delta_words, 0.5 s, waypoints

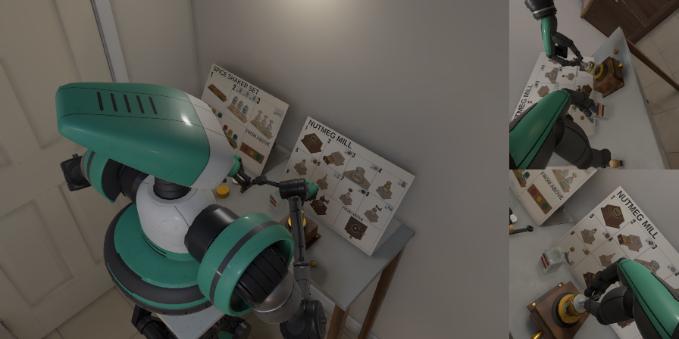R 129 1008 881, 3 100 4, 39 -5 92, 2, tips 16 38 124, 24 54 125, 6 56 125, -10 43 56, -22 42 51. L -75 1023 993, 21 95 23, -90 9 43, 62, tips 15 -8 124, 24 -86 125, 7 -86 125, -10 -40 66, -21 -39 60. Base. Camera 2051, 0 70 72, 100 1 0

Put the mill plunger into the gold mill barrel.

R down 27 tipaway 0 close 2t500512496i499494498m500492496r500499500l501499500 L right 0 tipaway 0 open 1t500500500i500500500m500500500r500500500l500500500 B500499500
